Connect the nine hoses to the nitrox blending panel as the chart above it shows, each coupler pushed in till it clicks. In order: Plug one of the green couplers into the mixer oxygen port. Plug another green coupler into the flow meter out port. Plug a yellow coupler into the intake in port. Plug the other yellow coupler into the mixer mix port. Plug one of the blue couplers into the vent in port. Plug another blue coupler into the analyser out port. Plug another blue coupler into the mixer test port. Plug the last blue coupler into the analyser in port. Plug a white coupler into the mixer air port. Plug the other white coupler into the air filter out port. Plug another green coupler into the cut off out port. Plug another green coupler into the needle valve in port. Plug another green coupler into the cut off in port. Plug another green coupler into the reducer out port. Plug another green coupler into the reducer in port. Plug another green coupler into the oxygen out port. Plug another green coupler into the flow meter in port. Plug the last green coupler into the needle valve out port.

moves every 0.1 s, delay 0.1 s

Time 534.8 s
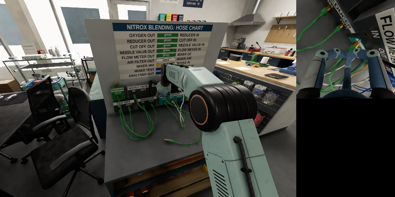C532 R523601419493588546579476557001t500496634i507506629m494511635e541540304 E483532

hold
hold
hold
R498499502
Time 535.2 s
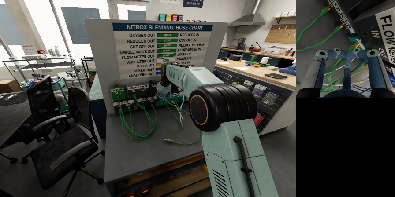C532 R523601419493588546579476557001t500496634i507506629m494511635e541540304 E483532

R497499504500501501500
R497499505
R497499505501501500500
R497499505501502500500
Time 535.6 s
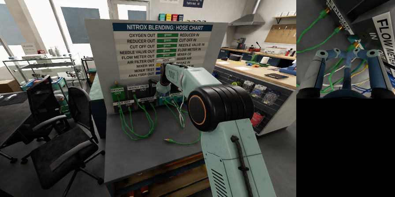C532 R522600420493588546579477556001t500496634i507506629m494511635e540541305 E483532

R497499505
R498500505
R498499505
R498500505
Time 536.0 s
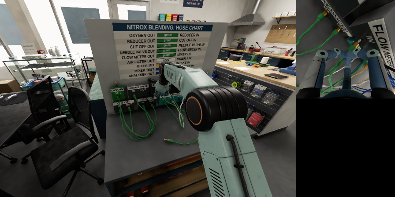C532 R521600422493588547580477555001t500496634i507506629m494511635e540543307 E483532

R499500505
R499500505
R498500506
R498500507t500518486i487491489m519482479
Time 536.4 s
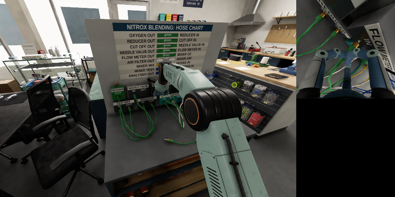C532 R521600424493588547580477555001t500496634i507506629m494511635e539545309 E483532

R497500508t500519483i485490486m521481476
R498500507t500521482i484488484m523479473
R497500508t500521481m523479472
R496501510i483488484
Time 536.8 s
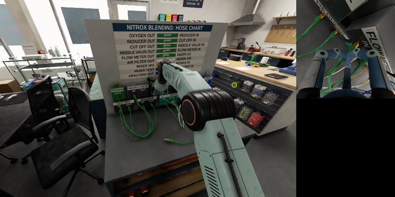C532 R520600427494588547580477555001t500495634i506506629m494511635e538549313 E483532

R496501511
R496500511
hold
hold
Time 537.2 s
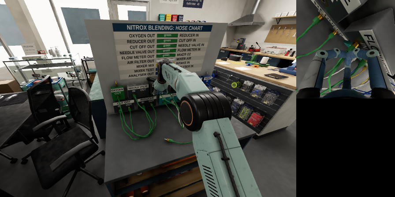C532 R520600428494588547580477555001t500495634i506506629m493511635e538550314 E483532

R499499503i484489484m524482473
R500500500500500500500t500513487i490492490m518486480
R501500499t500496495i503500499m502495492
R501499498t500482498i514506503m488503497
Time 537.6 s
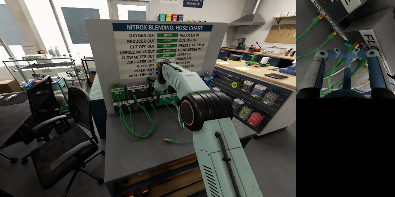C532 R520600427494588547580477555002t500495634i507505629m494511635e539549312 E483532

R501499496t500480500i515508504m484505498
R501498494t500483502i513507504m483504501
R501499494t500493500m491501501
R502497494t500499500m497499501
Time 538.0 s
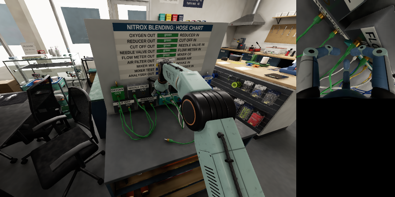C532 R521600426494588547580477555032t500475633i520512632m480514632e539547311 E483532

R503493492i501500500
R503488490t500501500m501500500
R503484488
R504480486
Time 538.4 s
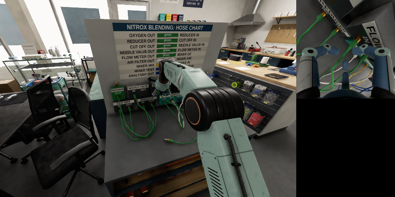C532 R522597423494588547580477555036t500474633i523513633m477513633e540544308 E483532

R505482484
R504484481
R505485473500498500500
R507485464500495500500
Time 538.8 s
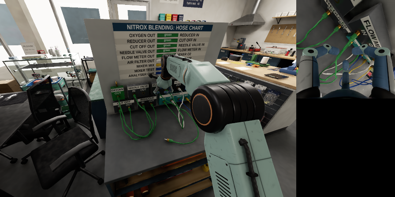C532 R523590416494588547580477555036t500474633i523513633m478513632e541537300 E483532

R510492456500490500500
R511502453500485500500
R511509456500483500500
R511511461500482501500
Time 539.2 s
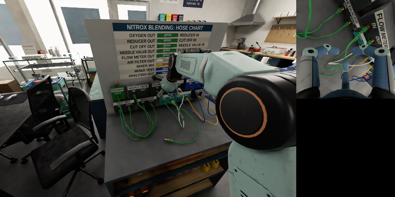C532 R528587395486587547570475567036t500474633i523513633m478513632e545523278 E483532

R511513465500481501500
R511515467500481500500
R511516470500482500500
R511517472500482501500
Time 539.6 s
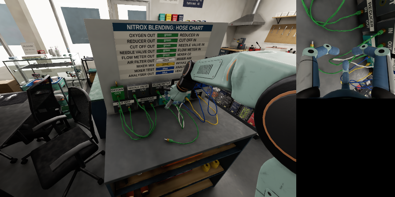C532 R532592381474586543552475582036t500474633i523513633m478513632e547520269 E483532

R512518474500482501500
R514521475500481500500
R515523476500481500500
R516525478500482501500
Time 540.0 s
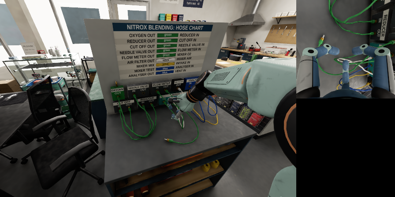C532 R537600369463586535528474592036t500474633i523513633m478513632e548519266 E483532

R518528481500482501500
R519533482500482501500
R518539482500482501500
R515542484500484500500
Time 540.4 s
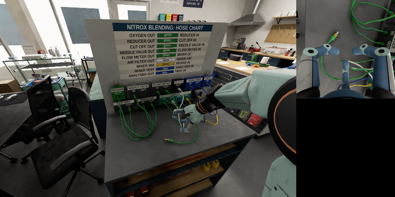C532 R544612360453585525503474596036t500474633i523513633m478513632e550520271 E483532

R505539491500489500500
R494534497500494500500
R490524501
R492516502
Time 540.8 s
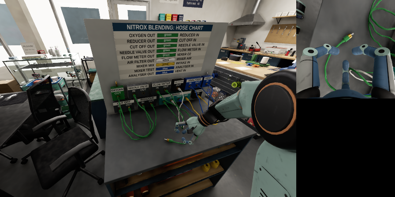C532 R546629355449584516486473595036t500474633i523513633m478513632e553524280 E483532

R496508502500500500500
hold
hold
hold
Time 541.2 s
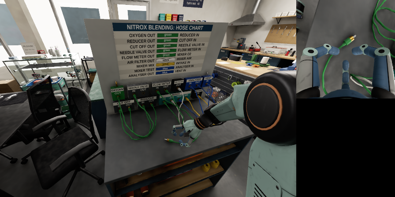C532 R544633356449585516486473595036t500474633i523513633m478513632e554525283 E483532

R491504498
R482510497500501499500
R482515498500502499500
R488517499
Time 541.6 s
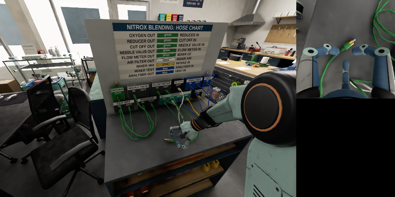C532 R539637355450585517487474596036t500474633i523513633m478513632e552525283 E483532

R494516500
R497513500
R499507500
hold
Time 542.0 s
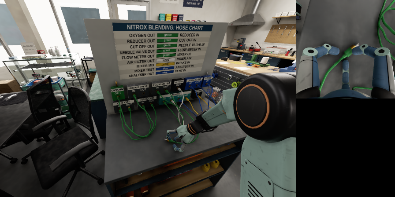C532 R537642355450585516487474596035t500475632i523513633m478513632e552527286 E483532

hold
Rt500504500i495498500m504497500
hold
Rm504498500
Rt500503500i499500500m504498500
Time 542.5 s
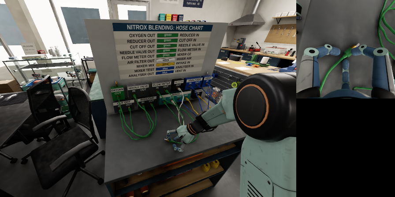C532 R537642355450585516487474596028t500478632i519511633m481511632e552527286 E483532

Rt500503500m504498500
Rt500503500m504498500
Rt500503500m504497500
Rt500503500m504497500
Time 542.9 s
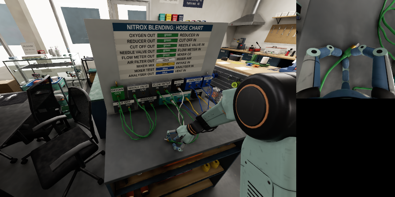C532 R537642355450585517487474596023t500482632i519511632m485509632e552527286 E483532

Rt500504500m504497500
Rm500501500
Rt500504500i499500500m499501500
Rt500504500i499500500
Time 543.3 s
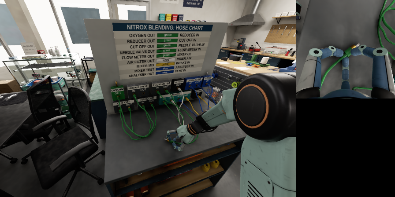C532 R537642355450585517487473596018t500486632i520511632m488507633e552527286 E483532

Rt500504500i500500501
Rt500504500i500500501
Rt500499500i500499500m501499499
Rt500502498i495497497m505497497
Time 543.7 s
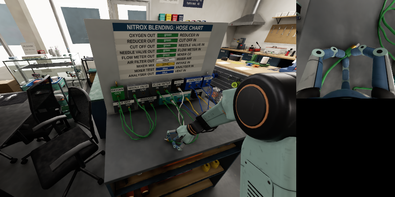C532 R537642355450585517487473596016t500490633i520512633m487508633e552527286 E483532

hold
Ri495497498
Rm504497498
hold
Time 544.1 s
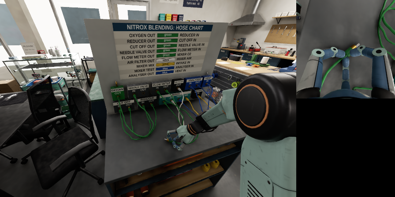C532 R537642355450585517487474596013t500490632i517510630m489507632e552527286 E483532

hold
R500496500
R500489500
R500478500t500504498i498499499m504497497
R499469500500502499500i497498499m505496496
